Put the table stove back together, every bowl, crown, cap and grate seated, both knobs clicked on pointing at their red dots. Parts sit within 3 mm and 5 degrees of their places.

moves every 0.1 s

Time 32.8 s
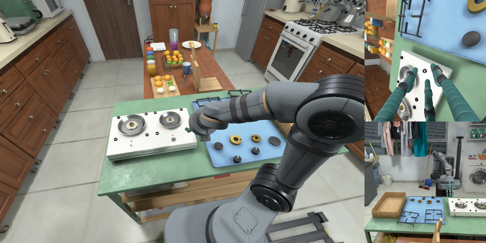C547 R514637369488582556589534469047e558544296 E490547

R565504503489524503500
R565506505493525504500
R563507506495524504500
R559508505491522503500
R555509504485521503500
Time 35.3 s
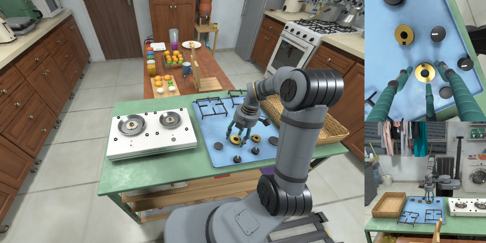C547 R568662369500600501535501406071e568553321 E490547

R500506500
R500504500
hold
hold
hold
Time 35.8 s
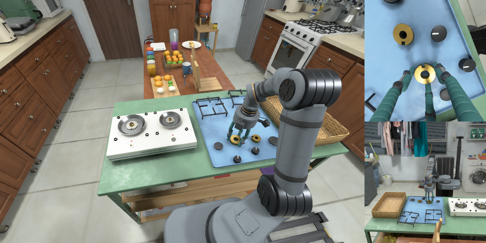C547 R568663369500600501535501406057e568553322 E490547

hold
hold
R500494500500500500505
R498487500
R489478501500501500500
R477473503500503500500
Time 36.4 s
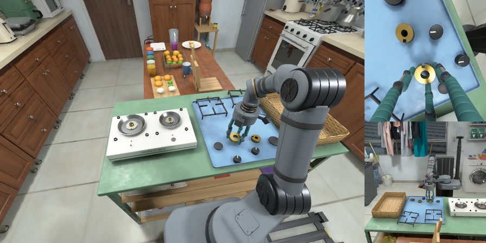C547 R565657369499600501534501406057e567552320 E490547

R460472505499507499500e483495494
R447475505499510500500
R440478505500513500500
R437481506500516501500
R438485506499517500500
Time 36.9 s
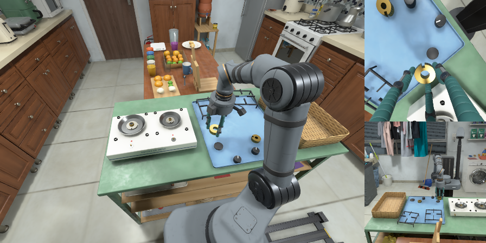C547 R535644373500600500511500401057e555549320 E490547

R437486506500518501500
R437488506500518501500
R436488506500518501500
R436490507500518500500
R436491507500518500500
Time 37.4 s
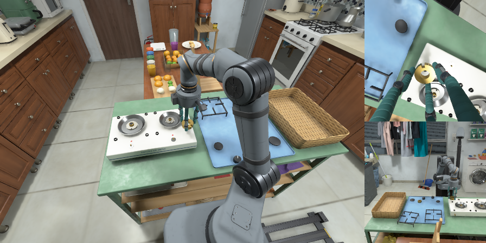C547 R501638376501600499478500402057e535551328 E490547

R437492506501518500500
R436492506501518501500
R436493506501518501500
R436494506501518501500e452519516
R436495506500518500500
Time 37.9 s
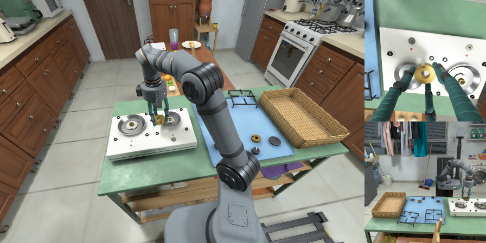C547 R467634379501600499446500416057e510558337 E490547

R436496506501518501500
R435498507501516501500
R438501506501513500500
R448506506501510500500
R461511504502507501500
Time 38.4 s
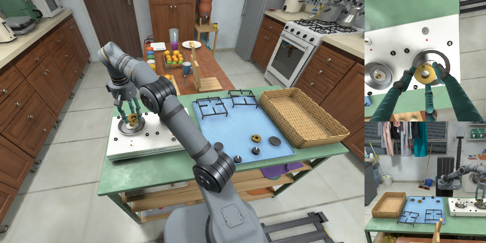C547 R436636383501600499426500432057e480573344 E490547

R478512503
R492510502501501501500
R499507502
R501504501
hold
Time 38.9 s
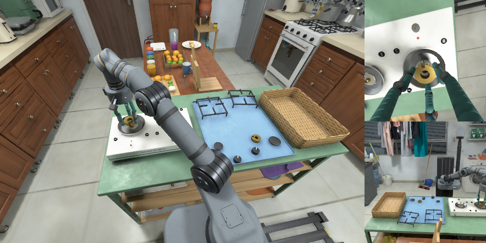C547 R432640383500600500425500434057e475577344 E490547

hold
R500499500
hold
R500500500
R501504500
R501507500
R501510500
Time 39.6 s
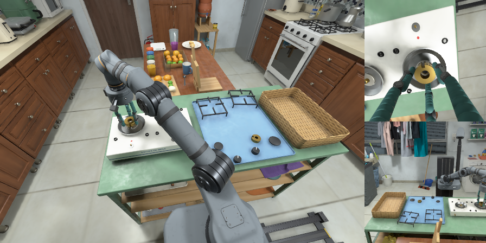C547 R432642383500600500425500434057e476577345 E490547

R500510500
R501508500
R500505500
hold
hold
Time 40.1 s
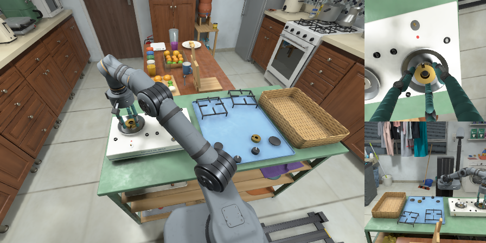C547 R432646384500600500425500434057e476578345 E490547

hold
hold
R500500500500500500510
R500500500500500500509
hold
hold
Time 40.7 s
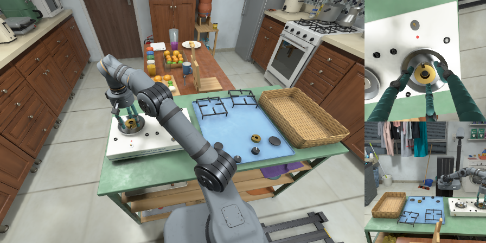C547 R432646384500600500425500434066e476578345 E490547

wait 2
R500494499
R500488499
R501482500
R505480500501501500493
R513482500502502501500
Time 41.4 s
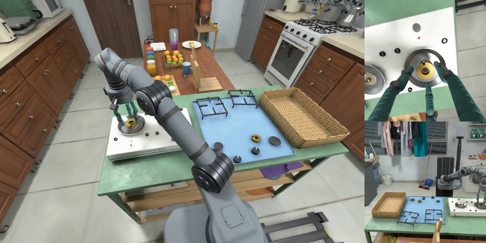C547 R433639383500600501425500434064e477575344 E490547

R523486499503504503500e532482495
R533490500505507504500e547479491
R539493499506509505500
R541495497507511507500
R543497497508513508500
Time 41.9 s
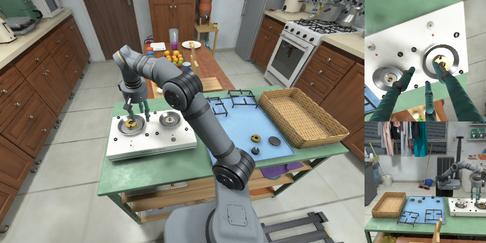C547 R450634383492599512416500445059e501564337 E490547

R546498498509516508500
R549499498510519508500
R552500498511522509500
R556500498511524510500
R558501498511524510500
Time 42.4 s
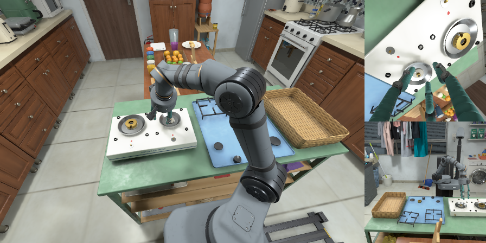C547 R477633382485592536403493478059e532553319 E490547

R560503498511525510500
R560503497508525509500
R562504497505526509500e531497468
R563505497502526508500
R565506496499526507500
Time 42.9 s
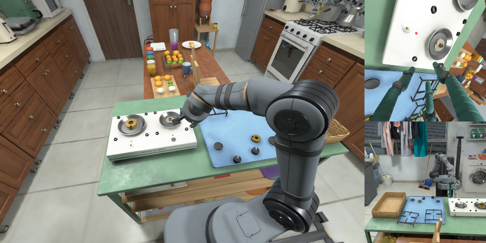C547 R507635380490584554404478518059e552549300 E490547

R565506496497526507500
R566507496495527506500
R565507495492527506500
R564508495488526507500
R564509495486527507500
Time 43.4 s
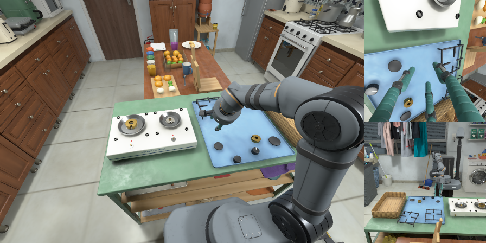C547 R545639377505589545431471566059e562548295 E490547

R564509494484527507500
R563510494484526508500
R563511494484526508500
R562512494484523507500
R559514494485519506500
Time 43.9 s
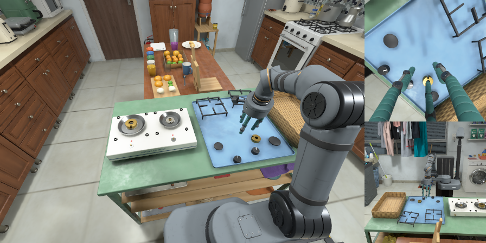C547 R579644373504599513474488596059e573552308 E490547

R549517496489514504500e525519527
R537518497492509502500
R521516497496505501500
R507513499
R501508500
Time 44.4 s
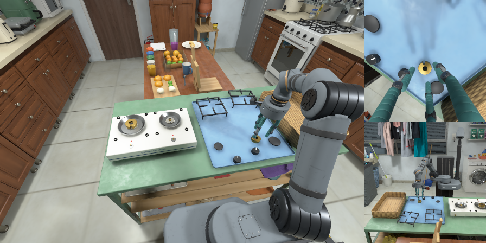C547 R596653371499600500490500599059e582559318 E490547

R499504500500500499500
hold
R500501501
hold
hold
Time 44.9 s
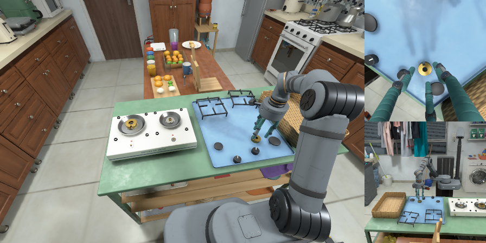C547 R596654372500600500490500599059e582560319 E490547

R500503499
R500507499
R501511499
R501513499501500500500
R500512499
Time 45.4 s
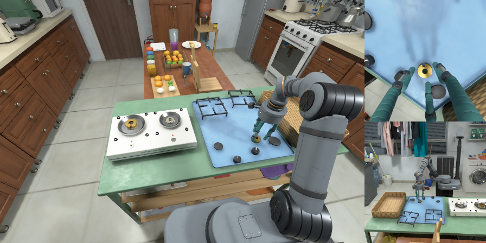C547 R596658371500600500490500599059e583561319 E490547

R500510500
R500509500
R500508500500500500481
R500505500
R500503500
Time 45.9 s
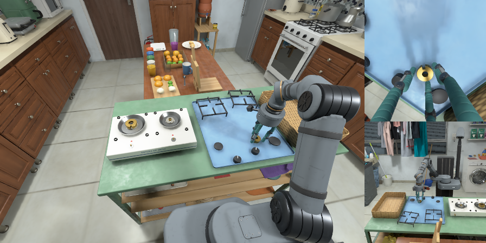C547 R596663371500600500490500599054e583562320 E490547

hold
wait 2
R500501500500500500494
hold
hold
R500495500
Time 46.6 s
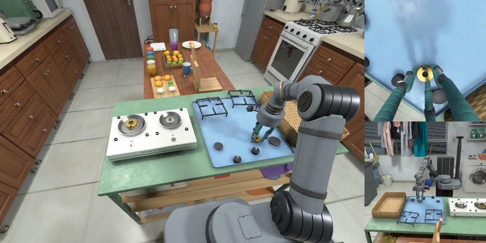C547 R596663371500600500490500599044e583562320 E490547

R498488500
R490480502500497500500
R479475504500492500500
R462475507500484500500
R449478509499478500500
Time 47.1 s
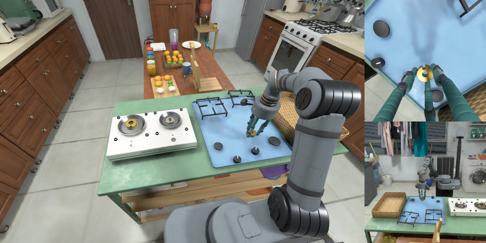C547 R584652374500600501473499596044e578558318 E490547

R442481510499471499500
R441484511500467500500e473497507
R442486510500465500500e474500508
R442486510500465501500
R441487510499465501500
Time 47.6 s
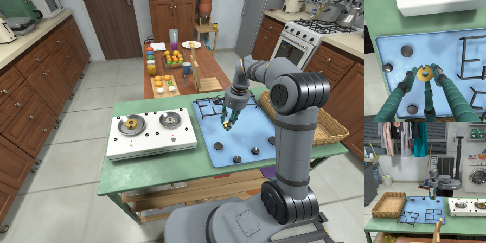C547 R552643379500600500422500562044e563555322 E490547

R440488510499464500500
R440489511500464500500
R441489510500464501500
R441489510500465501500
R441490511500465500500
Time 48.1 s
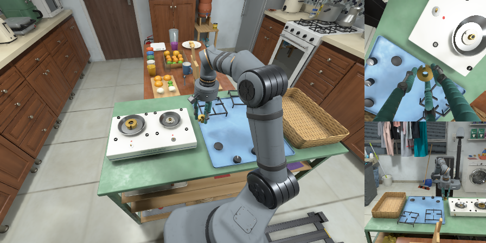C547 R520637385500600500400500500045e546557331 E490547

R440491511500464500500
R440491511500464501500
R441494510501467501500e460513519
R443497510501470500500
R453503508501477500500
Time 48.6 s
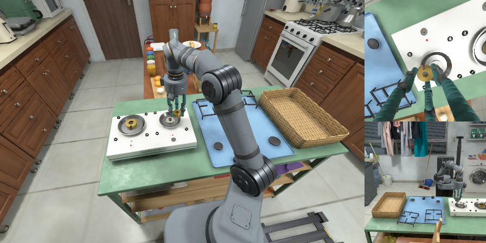C547 R489634391501600500418500443045e524562342 E490547

R464508506500483501500
R481511504500491501500
R494511502501497501500
R500508500
R501504500500500500500
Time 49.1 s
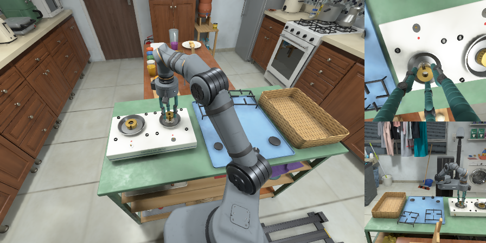C547 R481639392500600500425500434045e517566345 E490547

hold
R500501500
hold
hold
R501505500
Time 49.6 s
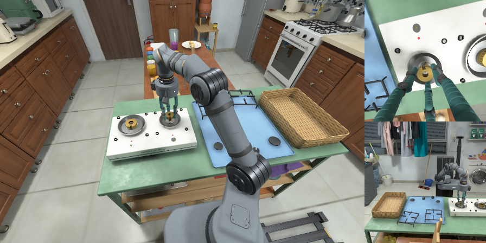C547 R482640392500600500425500434045e517566345 E490547

R501511500500499501500
R501513500
R500511500
R500508500
R500504500
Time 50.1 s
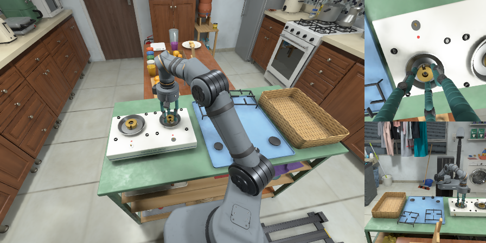C547 R482646392499600500426500433045e518568345 E490547

R500501500
hold
R500501500
hold
R500501500500500500510
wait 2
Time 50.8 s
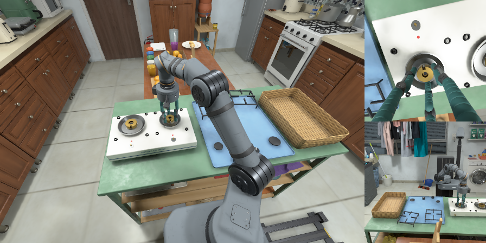C547 R482646392500600500426500433052e517568345 E490547

hold
hold
R500500500
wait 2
R500494500
R501488500
R506483499502500500500
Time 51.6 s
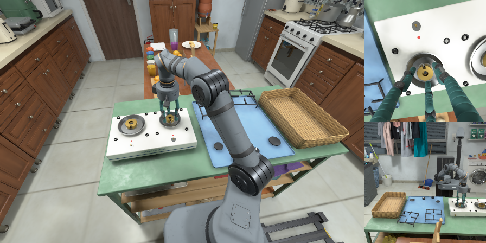C547 R482643392499600500426500433055e518567345 E490547

R514482498504500501516
R529485495507500503500
R543490494511501504500
R552495493515501504500e554481454
R555498492517501503500
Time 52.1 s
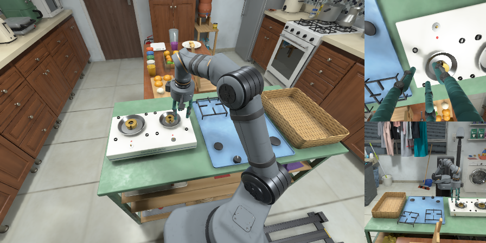C547 R499637390495598517425508434057e536558329 E490547

R558499491518501501500
R561500491519501499500
R563502492518501497500
R563503491516502495500
R563504490511502494500
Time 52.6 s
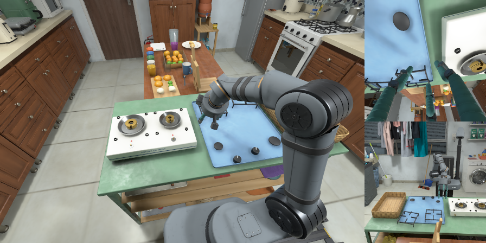C547 R532638385499587550424532443071e558549301 E490547

R563504489506502493500
R564505490502503492500
R565506489498504492500
R562506489494503493500
R560507489490503495500
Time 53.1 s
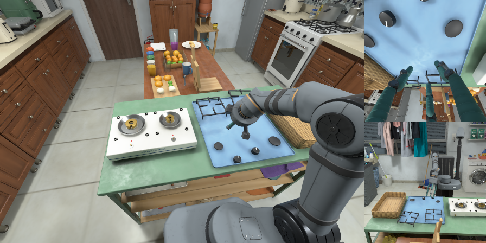C547 R566640379512585551427542446071e568547291 E490547

R556507489486503497500
R554507489483502499500
R555508488482501502500
R557510487481501504500
R558512487481501505500
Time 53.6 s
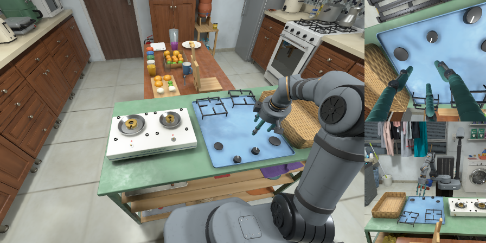C547 R596644372511597523425523439071e578550302 E490547

R557514488482500507500
R549517490486500507500
R537518492490500505500
R520516495495500502500
R506513498
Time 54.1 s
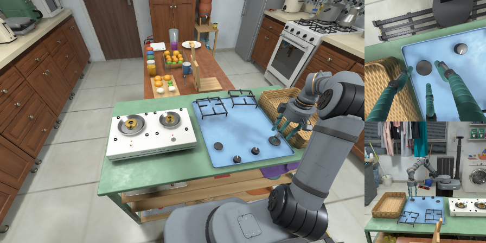C547 R618652367499600501423500436071e593560317 E490547

R501508499
R500504500
R500502501
hold
hold
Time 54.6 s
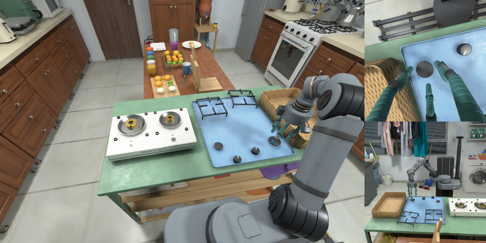C547 R619656367500600500423500436071e593561317 E490547

hold
R501503501499501500500
R501507502
R501511503
R500512502
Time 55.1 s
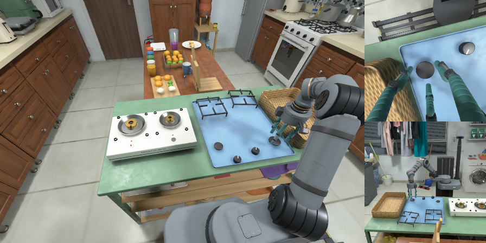C547 R619658367500600499423500437071e594562319 E490547

R500512501
R500510500500500499481
R500507500
R500504500
hold
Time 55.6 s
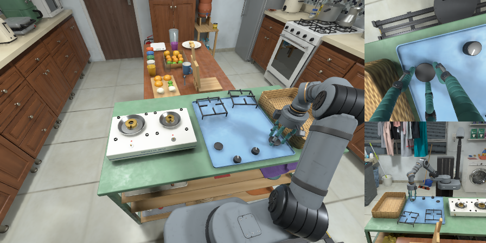C547 R619663368501600499423500437057e594564321 E490547

hold
hold
hold
R500494500500500501494
R498488500
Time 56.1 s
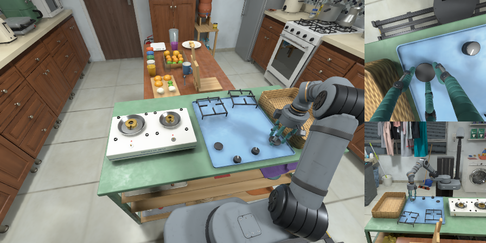C547 R619661367500600499423500437057e594564320 E490547

R490482501
R479480501
R462479503
R448481504
R440484505e471489494
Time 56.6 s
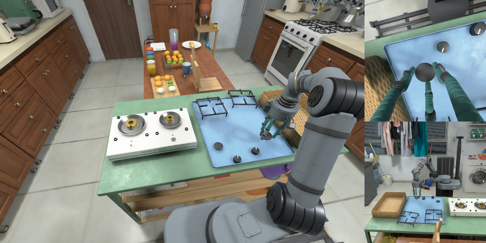C547 R601651369501600500423500437057e585557317 E490547

R438487505
R438488504
R438488504
R437489505
R438490505
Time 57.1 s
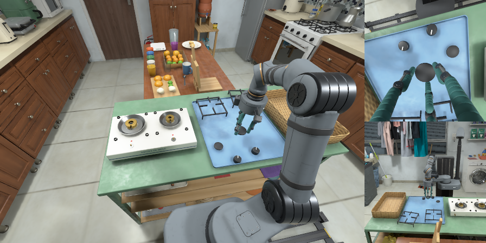C547 R570645372500600500423500437057e570552316 E490547

R438490505
R438491505
R438491505
R437491505
R437491504
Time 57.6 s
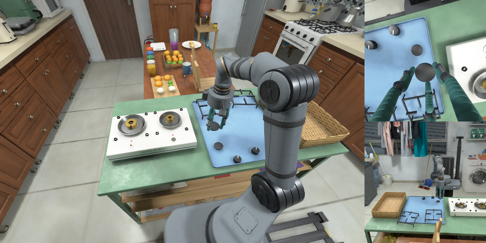C547 R533640375500600499423500437057e554551321 E490547

R437491505e469507515
R438492505
R438493504
R437493505
R437493505
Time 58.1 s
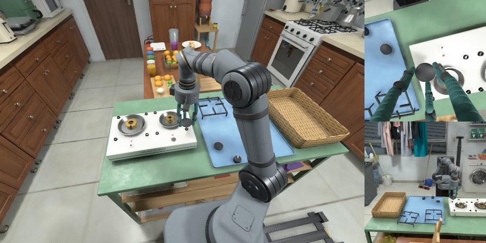C547 R499636378500600499423499437057e536555330 E490547

R437493506501500500500
R437493505
R437494505
R437495505
R438496505
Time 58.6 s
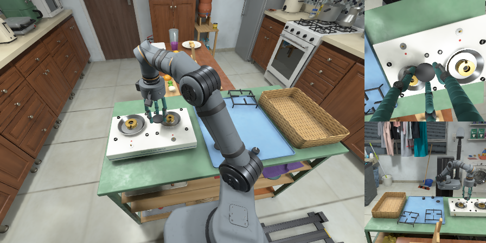C547 R465633380501600499422500437057e509562339 E490547

R438497505
R438499505
R441502505
R451506504
R463509502
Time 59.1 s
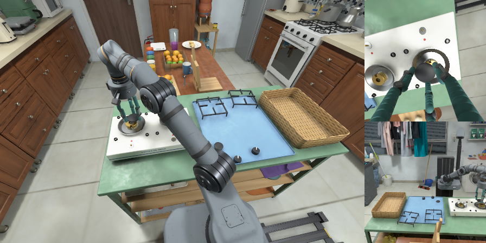C547 R436634383501600499422500437057e480574344 E490547

R480511502
R493510502
R500507502e504505503
R501504500e504504502
hold
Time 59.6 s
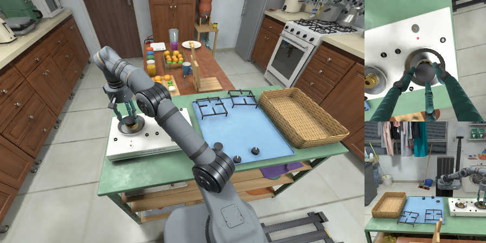C547 R432638383500600500423500437057e475578345 E490547

hold
R500499500
hold
R500500500
R500503500
R500506500
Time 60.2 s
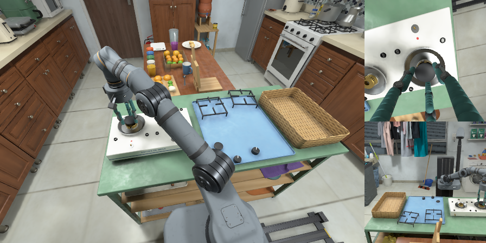C547 R432639383500600500423500437057e475579345 E490547

R500507500
R500506500
R500505500
R500504500
hold
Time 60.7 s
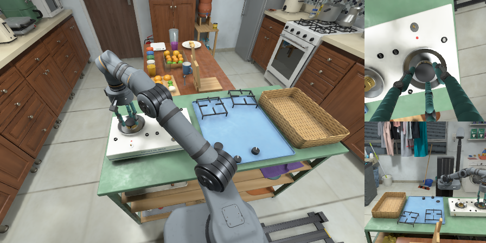C547 R432642383500600500423500437057e476580346 E490547

hold
hold
R501500500500500500510
hold
hold
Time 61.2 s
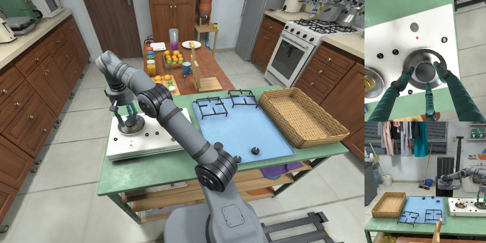C547 R432642383500600500423500437067e476580346 E490547

hold
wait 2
R500495500
R500489500
R500484499
R502483499501500501492
